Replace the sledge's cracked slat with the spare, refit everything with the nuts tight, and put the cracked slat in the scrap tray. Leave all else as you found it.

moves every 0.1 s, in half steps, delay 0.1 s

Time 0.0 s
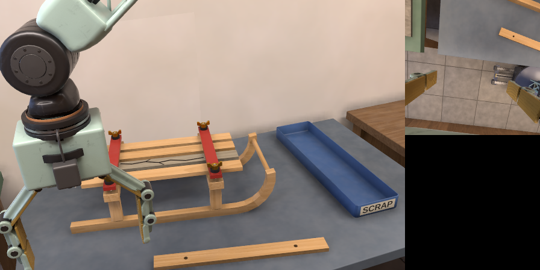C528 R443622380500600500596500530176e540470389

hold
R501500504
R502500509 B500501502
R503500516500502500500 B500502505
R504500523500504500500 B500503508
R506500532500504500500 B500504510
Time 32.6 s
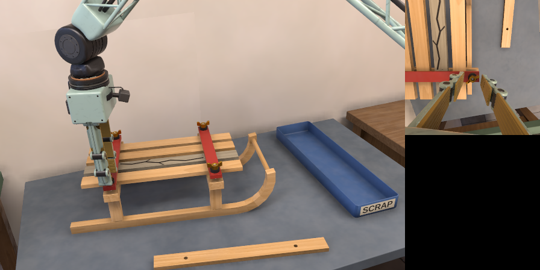C528 R428642475500600500491500400047e514485440

R499500498500472500500
R500500500500434500500
R500500500500416500500
R500500500500414500500
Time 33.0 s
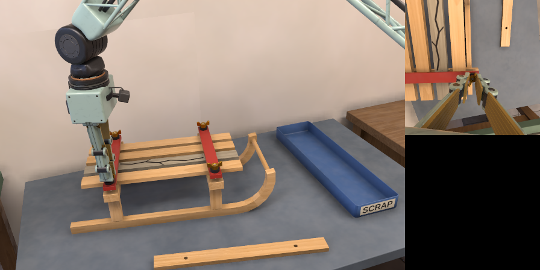C528 R428642475500600500503500400017e514485440

R500500500500414500500
R500500500500414500500
R500500500502414499500
R500500500502414499500
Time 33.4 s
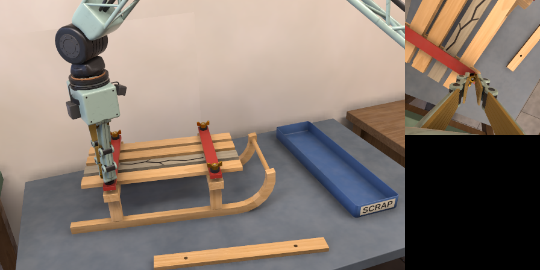C528 R428642474500600500561500421017e514485440

R500500500500414500500
R501500502500414500500
R501500502500414500500
R501498502500414500500
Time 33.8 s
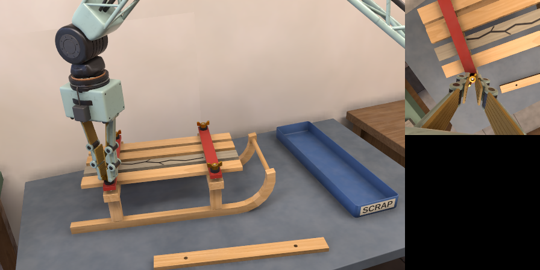C528 R428642474500600500596500472017e514484440

R498498501500416500500
R498498501502414499500
R498498501502414499500
R500498500502414499500
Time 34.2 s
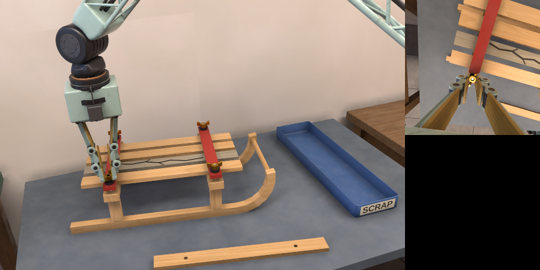C528 R428642474500600500594500533017e514485440

R500498500500416500500
R498498501500416500500
R498498501500414500500
R498498501500414500500
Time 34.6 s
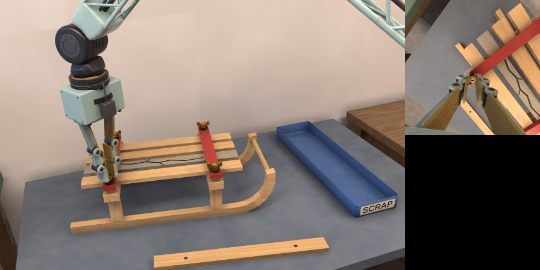C528 R428642475500600500558500582017e514485440

R500498500500414500500
R500498500500414500500
R500498500502414499500
R498498501500414500500
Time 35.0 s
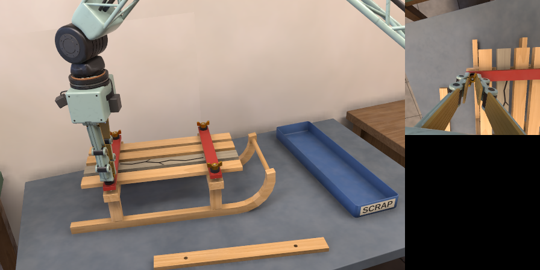C528 R428642475500600500498500600017e514485440

R500498500500416500500
R500498500500416500500
R500498500501414502500
R500498500500414500500
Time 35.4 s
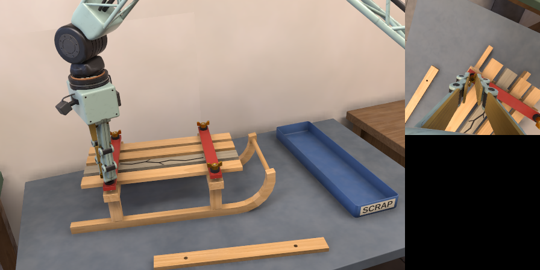C528 R428642475500600500440500580017e514485440

R500498500500414500500
R500498500500414500500
R500498500500416500500
R500498500502416499500
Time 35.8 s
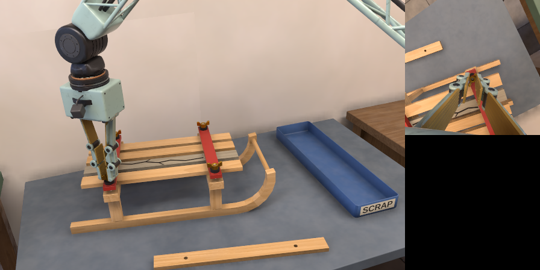C528 R428642475500600500404500530017e514485440

R500498500502414499500
R500498500500414500500
R500498500500414500500
R500498500500414500500
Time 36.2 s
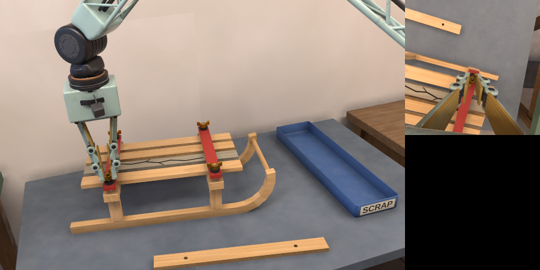C528 R428642475500600501405500469017e514484440

R500498500500414500500
R500498500500420500500
R500498500500450500500
R500498500500482500500
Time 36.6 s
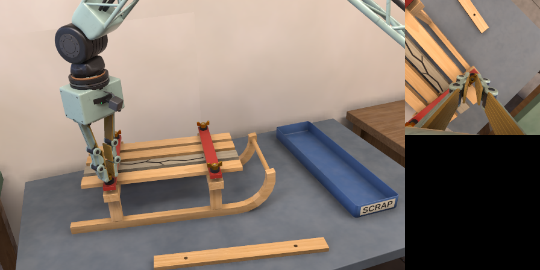C528 R428642475500600500440500420017e514484440

hold
hold
R500498500500504500531
R500498500500512500500
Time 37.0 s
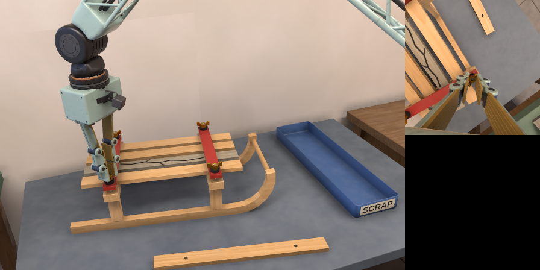C528 R428642475500600500447500415017e514484440

R500500500500540500500
R500502500500568500500
R500502500500580500500
R500500500500582500500
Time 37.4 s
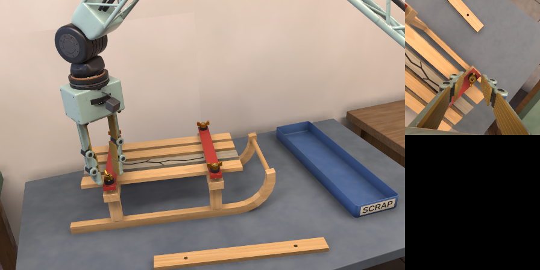C528 R428642475500600500422500438048e514484440

R500500500500582500500
R500500500500584500500
R500500500500584500500
R500500500500582500500
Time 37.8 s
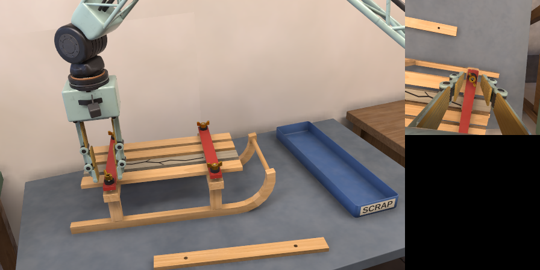C528 R428641475500600500400500494048e514485440

R500502500500582500500
R500500500500582500500
R500500500500582500500
R500500500500582500500
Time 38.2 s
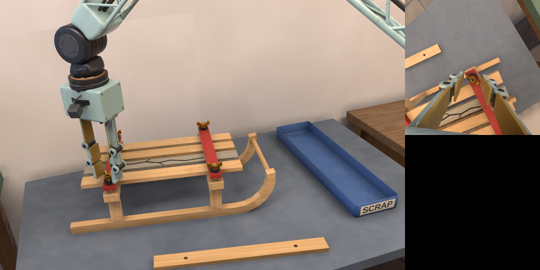C528 R428642475500600500414500551048e514485440

R500502500501582502500
R500500500501582502500
R500500500500582500500
R500500500500582500500
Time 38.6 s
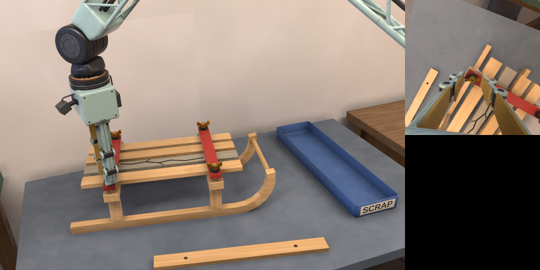C528 R428642475500600501458499591048e514484440

R500502500500582500500
R502500499500578500468
R500500500500554500500
R500500500500526500500
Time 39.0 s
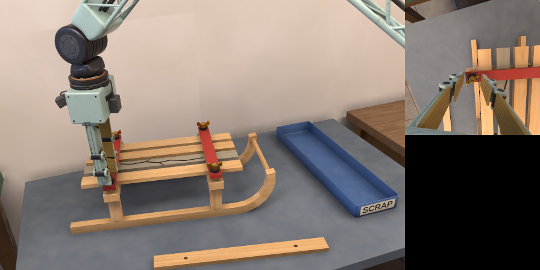C528 R428642475500600501514499599048e514485440

hold
R500500500500496500500
R500500500500472500500
R500500500500446500497
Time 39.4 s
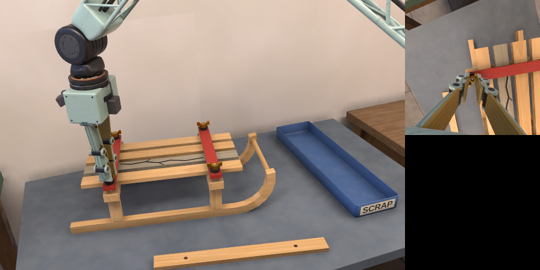C528 R428642475500600501518499598017e514485440

R500500500500432500500
R500500500500430500500
R500500500500430500496
R500500500500430500508
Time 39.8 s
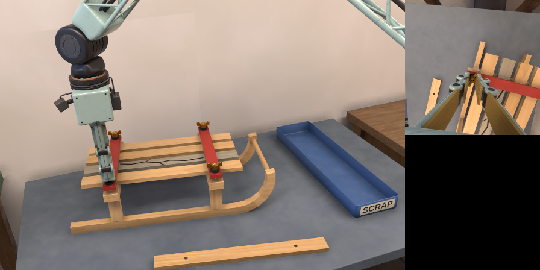C528 R428642475500600500470499595016e514484440

R500500500499430498500
R500500500499432498500
R500500500500432500500
R500498500500436500500
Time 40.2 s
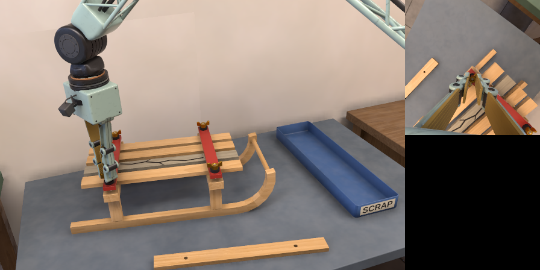C528 R428642475500600500427500569017e514485440

R500492500500458500500
R500488500
R500490500
hold
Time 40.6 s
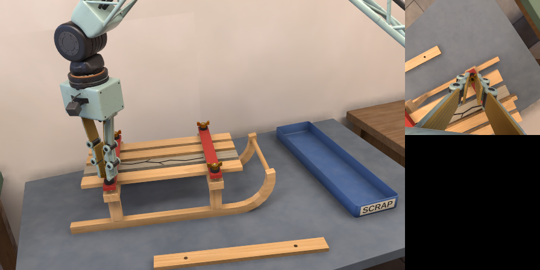C528 R428640475500600500413500549017e515484440

hold
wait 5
R504490511500496500490
R512480527500490500500
R525480557500482500500
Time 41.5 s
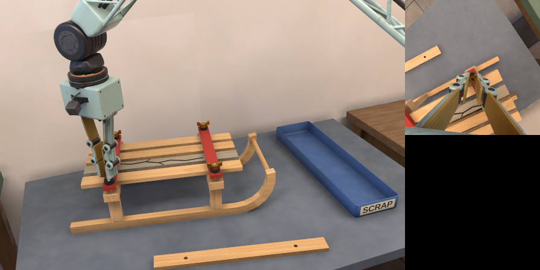C528 R428640475500600500412500548017e515484440

R535488581500476500500
R542496600500472500500
R546498605500470500500
R544506601502470499500
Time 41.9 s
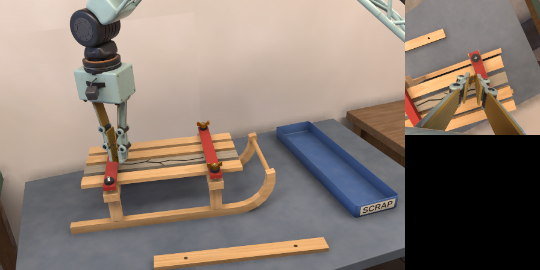C528 R435636491500600500406500533016e520482448

R539514592502472499500
R531524576502476499500
R524532559504480499500
R516540537504484500500
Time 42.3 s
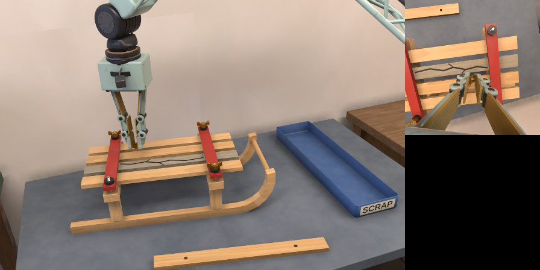C528 R443639510500600499401500513016e524485460

R510542520504488500500
R503534507
R500520500502498499532
R499508498
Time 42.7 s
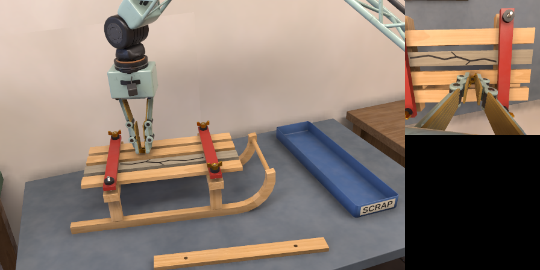C528 R445647515500600500400500504016e523490464

R499504498
hold
hold
hold
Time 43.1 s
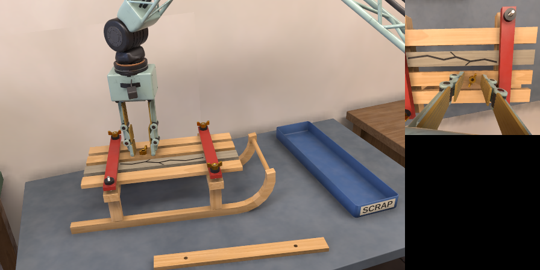C528 R445648515500600500400500504048e522490464

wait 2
R500480500500500500492
R499460498
R496452491500498500500
R492462479500496500500
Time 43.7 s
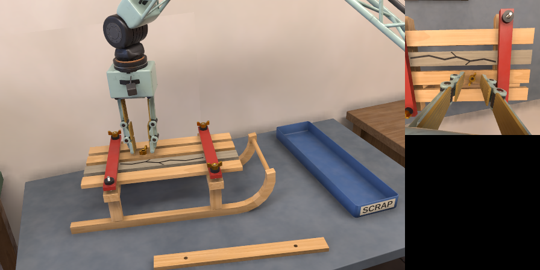C528 R445644515500600501400500504040e524488463

R483474461500492500500
R476480443500490500500
R468488425499490498500
R463494411499488498500
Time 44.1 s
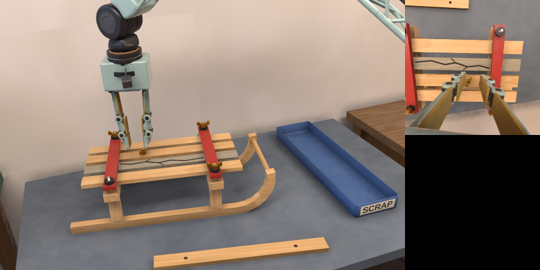C528 R442638508499600501400499499040e524484458

R461498408497488499500
R461500408498488501500
R463502413498488501500
R466504421498490501500
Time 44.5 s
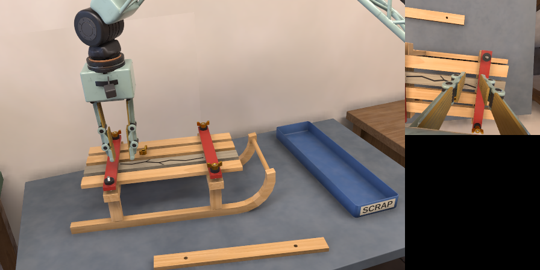C528 R434637489500600501400500491040e520482447

R475502439498492501500
R482502458498494501500
R492500478
hold
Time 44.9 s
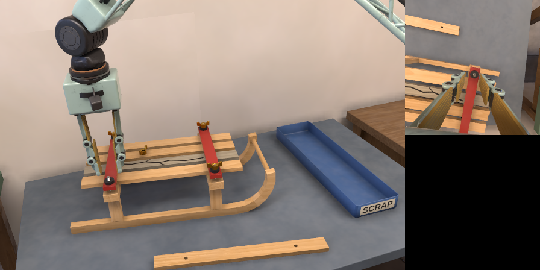C528 R428638475500600501401500484040e516482439

hold
hold
R498518501498500501500
R498536501
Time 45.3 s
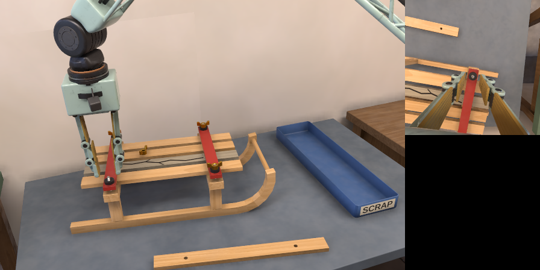C528 R428638474500600501401500484040e516482439

R498542501
R500528500
R500512500
hold
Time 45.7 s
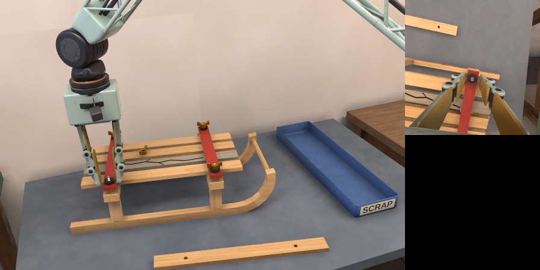C528 R428644475500600500401500484040e513486440

hold
R500498500500500500460
R500500500
hold
hold
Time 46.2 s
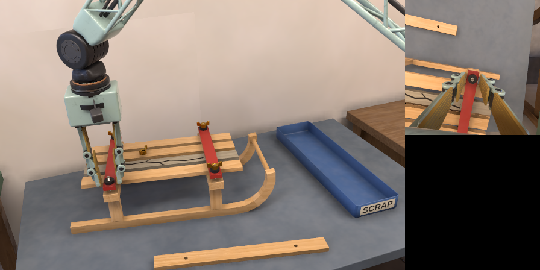C528 R428645475500600500401500484040e513486440

hold
hold
hold
hold
R500484500
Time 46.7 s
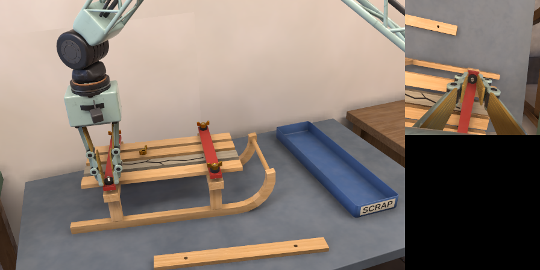C528 R428645475500600500401500484025e513486440

R503466501
R509456507
R520462518500502500500
R540478534497506499500
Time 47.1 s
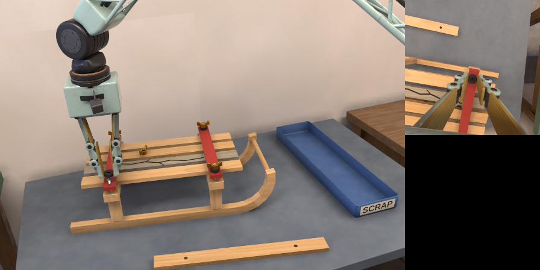C528 R429638476499600500401499484025e516483440

R556494547497508499500
R554516548499506498500
R544532537499506498500
R525548522501506497500
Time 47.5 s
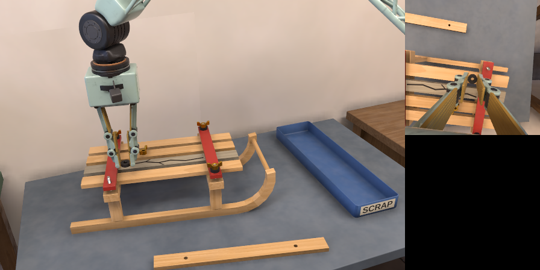C528 R439639484499600499401499489025e522479445

R512550510502504499500
R503538503
R503522501502502499515
R502510499
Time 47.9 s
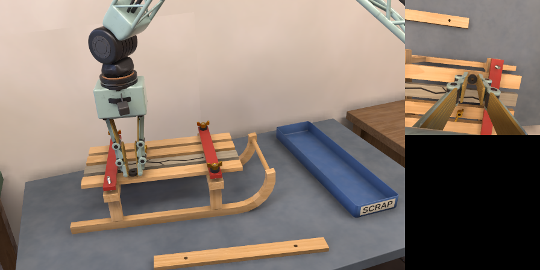C528 R442647487500600499400500491025e520483448

hold
hold
hold
hold
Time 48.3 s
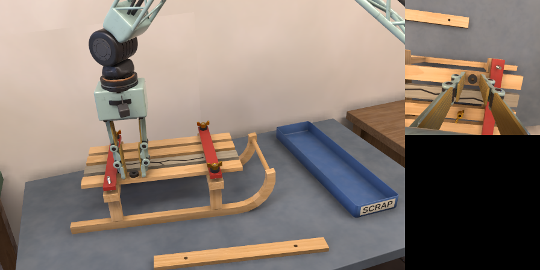C528 R442648487500600499400500492040e519483449

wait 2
R500478500500500500508
R498456501
R487448499500498500500
R471458496500496500500
